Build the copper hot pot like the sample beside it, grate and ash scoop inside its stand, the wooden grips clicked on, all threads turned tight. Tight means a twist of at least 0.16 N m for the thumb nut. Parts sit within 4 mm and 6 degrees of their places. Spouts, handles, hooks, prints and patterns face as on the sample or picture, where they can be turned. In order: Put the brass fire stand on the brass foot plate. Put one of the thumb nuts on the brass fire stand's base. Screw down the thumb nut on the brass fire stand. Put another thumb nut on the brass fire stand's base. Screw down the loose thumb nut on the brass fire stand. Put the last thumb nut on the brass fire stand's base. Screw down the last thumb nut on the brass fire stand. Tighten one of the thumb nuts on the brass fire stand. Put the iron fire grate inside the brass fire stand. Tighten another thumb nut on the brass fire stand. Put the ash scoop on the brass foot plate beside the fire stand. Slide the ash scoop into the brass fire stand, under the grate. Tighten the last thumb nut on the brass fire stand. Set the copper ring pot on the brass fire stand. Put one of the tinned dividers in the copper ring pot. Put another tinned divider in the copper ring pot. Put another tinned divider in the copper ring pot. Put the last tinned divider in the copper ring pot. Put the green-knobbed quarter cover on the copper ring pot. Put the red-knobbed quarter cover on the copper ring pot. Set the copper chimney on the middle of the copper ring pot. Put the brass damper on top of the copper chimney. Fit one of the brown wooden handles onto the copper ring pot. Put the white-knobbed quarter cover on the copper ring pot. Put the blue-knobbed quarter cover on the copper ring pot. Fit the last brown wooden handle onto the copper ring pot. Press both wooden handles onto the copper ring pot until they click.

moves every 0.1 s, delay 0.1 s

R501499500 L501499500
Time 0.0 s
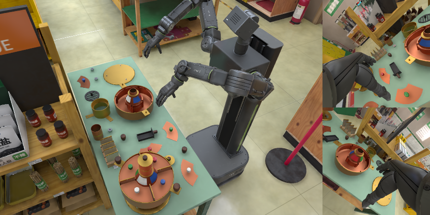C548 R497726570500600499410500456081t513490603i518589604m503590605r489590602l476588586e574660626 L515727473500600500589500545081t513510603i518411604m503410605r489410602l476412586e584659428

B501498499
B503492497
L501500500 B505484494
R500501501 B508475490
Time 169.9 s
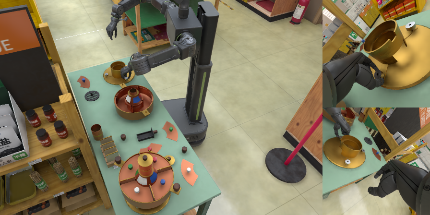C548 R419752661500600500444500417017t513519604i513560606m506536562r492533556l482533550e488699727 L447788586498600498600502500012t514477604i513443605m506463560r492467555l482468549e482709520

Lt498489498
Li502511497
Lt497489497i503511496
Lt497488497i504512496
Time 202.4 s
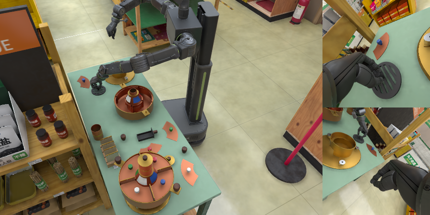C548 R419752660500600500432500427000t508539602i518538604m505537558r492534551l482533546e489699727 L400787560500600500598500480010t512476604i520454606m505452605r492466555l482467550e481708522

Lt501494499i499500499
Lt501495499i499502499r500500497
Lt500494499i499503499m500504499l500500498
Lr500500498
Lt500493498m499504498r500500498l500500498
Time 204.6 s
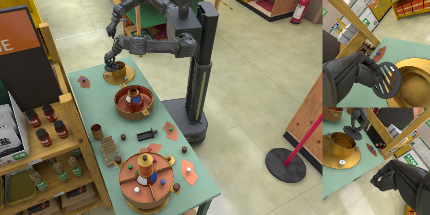C548 R419752660500600500432500427000t508540602i518539604m505537558r492534551l482533546e489699727 L424761593500600500598500521007t512473604i520454605m505454605r492464547l481465543e477686535

L520508525500491500500i499504499m499507497l500499499e492505526
L512507514
L506504507
hold
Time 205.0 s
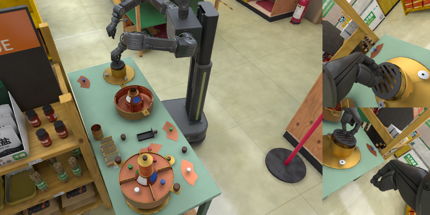C548 R419752660500600500432500427000t508540602i518539604m505537558r492534551l482533546e489699727 L431763603500600500594500533006t512473604i520454605m505454605r492464547l481465543e474687544

hold
hold
hold
L501500499500503502500
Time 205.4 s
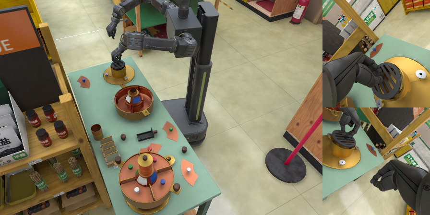C548 R419752660500600500432500427000t508540602i518539604m505537558r492534551l482533546e489699727 L432764604500600500594500533006t512473604i520454605m504454605r492464547l481464542e474688545

L501501499499506503500
L501503499499506503500
L502505499
L502506499500502501500
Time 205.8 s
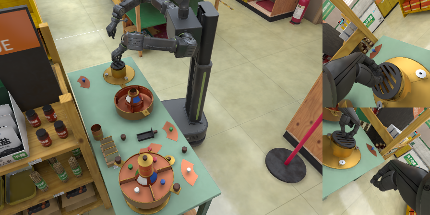C548 R419752660500600500432500427000t508540602i518539604m505537558r492534551l482533546e489699727 L431765604497600499596503529006t512473604i520454605m504454605r492464547l481464542e474688545

L501506499
L501506500
L501506499
L502506500
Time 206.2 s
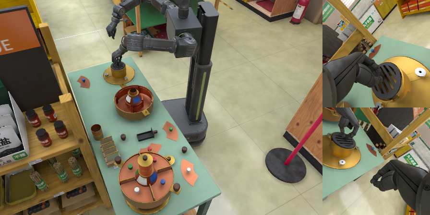C548 R419752660500600500432500427000t508540602i518539604m505537558r492534551l482533546e489699727 L431767603497600499596503527006t512473604i520454605m504454605r492464547l481464542e474690545

L501506499
L501506499
L501506499
L502506499
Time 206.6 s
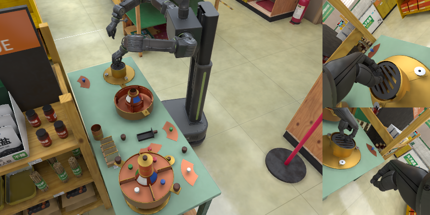C548 R419752660500600500432500427000t508540602i518539604m505537558r492534551l482533546e489699727 L431770603497600499596503527006t512473604i520454605m504454605r492464547l481464542e474691545

L502506499
L501506499
L501506500
L501505500
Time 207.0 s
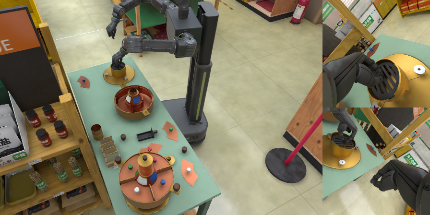C548 R419752660500600500432500427000t508540602i518539604m505537558r492534551l482533546e489699727 L432772603497600499596503527006t512473604i520454605m504454605r492464547l481464542e473693545

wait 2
Lt499490497i499503499m500507496
L501501499t500495499i500501499m500503498
Rt501500500 Lt500501500i501500500m500499500
Li500499500
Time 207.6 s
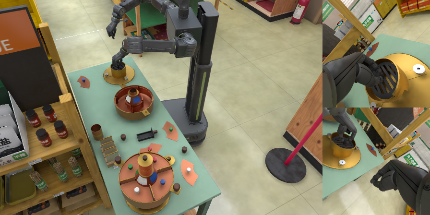C548 R419752660500600500432500427000t508540602i518539604m505537558r492534551l482533546e489699727 L431774604497600499596504527008t512474604i520453605m504453605r492464547l481464542e473694546

L501500499t500502500i500498500m500498500
Lt500502500i500497500m500498500
Lt500503500i500496500m500496500
Lt500504500i500493500m500492500r500502502l501502502
Rt502500500 Lt500502500r500501505l500501502
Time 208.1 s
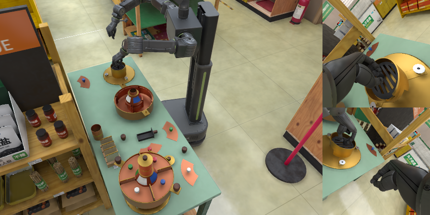C548 R419752660500600500432500427000t508540602i518539604m505537558r492534551l482533546e489699727 L431774604497600499596503527015t512477604i520449605m505450605r492465547l481464543e473694545

Lt501500500l500501503
Lm501498500r500500503l500501502
Lr500500502l501502503
Ll501501503
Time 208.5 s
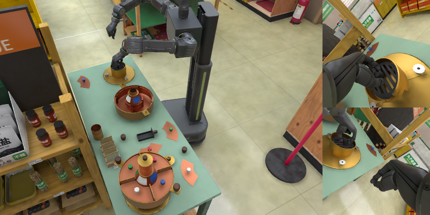C548 R419752660500600500432500427000t508540602i518539604m505537558r492534551l482533546e489699727 L431774603497600499596503527021t513478604i520444605m505444605r492466552l482467546e473694545

Lr500500502l501501502
hold
Lr500500502l500500501
hold
Ll500500501
Ll500500501
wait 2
R502503495500499500500 L501493499t500504500i500496500m500496500e501493500
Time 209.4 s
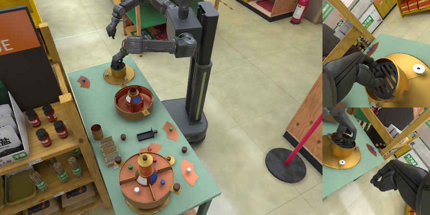C548 R419752660500600500432500427000t508540602i518539604m505537558r492534551l482533546e489699727 L431774603497600499596503527021t513478604i520444605m505444605r492466555l482468550e473694545

R503508489500497500500 L501486498500499500500t500506500i500493500m500494500
R504516480500494500500 L503477496500496500500
R506523471500492500500 L506473493500491500500e504478502
R507531462500489500500 L510476490500486500500e505473506
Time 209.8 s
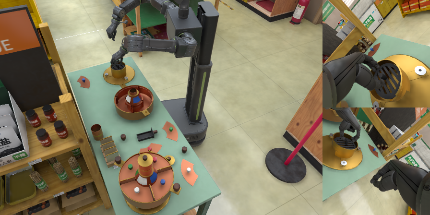C548 R419756657500600500435500424000t508540602i518539604m505537558r492534551l482533546e487699726 L432769603497600499595503530032t513483604i520438605m506438605r492466555l482468550e473691545

R508537455500487500500 L513483486500481499500e505472511
R509541451500486501500 L514490484500478499500e505475513
R509543450500486501500 L514494483500476499500e505477514
R509542453500487501500 L515496483500476499500e505479515
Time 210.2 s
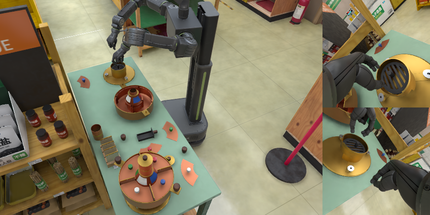C548 R421767643500600500446501416000t508540602i518539604m505537558r492534551l482533546e478701719 L435764599497600499588503548033t513483604i520437605m506438605r492466555l482468550e475683547

R508540457499488500500 L515498483500476499500e504483515
R507535464499490500500 L515500484500476499500e504485515
R506531471499492500500 L515503483500475499500e502492511
R504524480500494501500 L515507484501475499500
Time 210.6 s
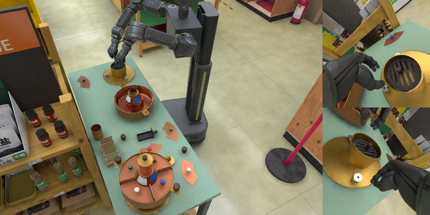C548 R423782629501600500458500409000t508540602i518539604m505537558r492534551l482533546e467707707 L440764593499600499569502572033t513483604i520437605m506438605r492466555l482468550e477675553

R503518488 L515513483501476499500
R502511494 L515523484501477500500
R502505497 L514531485500479500500
L511537489500484500500
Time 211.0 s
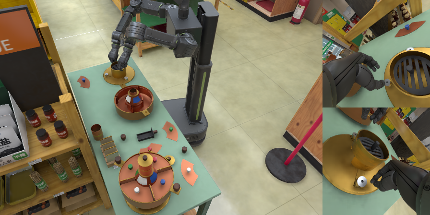C548 R423786626500600500461500408000t508540602i518539604m505537558r492534551l482533546e465709705 L444769588499600500550500586033t513483604i520437605m506438605r492466555l482468550e476677553

L507537492500489500500
L504531496
L503523497
hold
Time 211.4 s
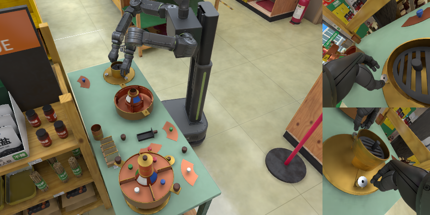C548 R423787626500600500461500408000t508540602i518539604m505537558r492534551l482533546e465710704 L446781586499600500539500592033t513483604i520437605m506438605r492466555l482468550e473688554

Rt503500501 L502506499500500500500
hold
hold
hold
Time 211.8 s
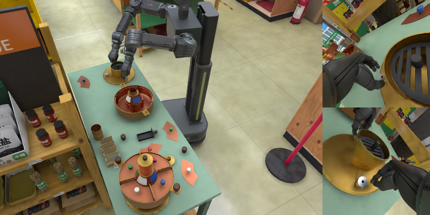C548 R423787626500600500461500408000t508540602i518539604m505537558r492534551l482533546e465710704 L446782586499600500539500592033t513483604i520437605m506438605r492466555l482468550e473689555

R501500499t502500500 L501502499e499506497
R501502499 L500505499
R501504499 L500510499
R501507499 L500513500501500499500
R501508500 L501513500
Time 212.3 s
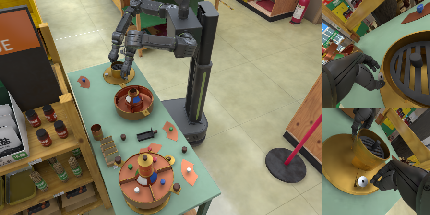C548 R423787625500600500461500408000t508540602i518539604m505537558r492534551l482533546e465710704 L446784586500600500539500592033t513483604i520437605m506438605r492466555l482468550e473691554

R501509500 L501510500
R501508500 Le499508498
R502507499
R502506499
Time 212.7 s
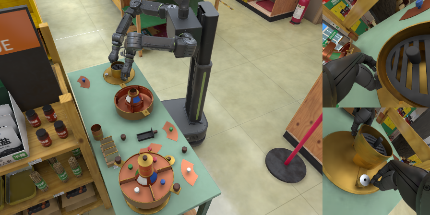C548 R423790626500600500461500408000t508540602i518539604m505537558r492534551l482533546e465711704 L446788586501600500539499592033t513483604i520437605m506438605r492466555l482468550e472694554

R502507500t503503499i500498499
Rt504508497i501493497m500500499r500501499
Rt505511496i501490496m500500498r500501498l501501498
Ri499493497m500500497
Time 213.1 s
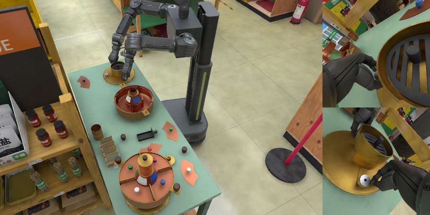C548 R423790625499600500461500408000t509541602i519535603m505537558r492534551l482533546e465712703 L446788586500600500539499592033t513483604i520437605m506438605r492466555l482468550e472695554

Rt503499501i498503501m500501498
Ri500503501m500500501r500500501l500500501
Rt505499502i500502501
Rt505500502
hold
Rt505495503i499506502m500500502r500499501l500499501 L500501500
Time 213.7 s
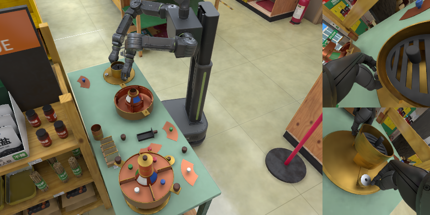C548 R424790626499600500461500408000t508544601i516534602m505537557r492535550l482534545e465712703 L446788586500600500539499592033t513483604i520437605m506438605r492466555l482468550e472695554

Rt505492504i498508503m500499503r500499503l500499503
Rm500499504r500499503
Rr500500503l500500503 L500500499
Rm500500503
R500506500m500500503
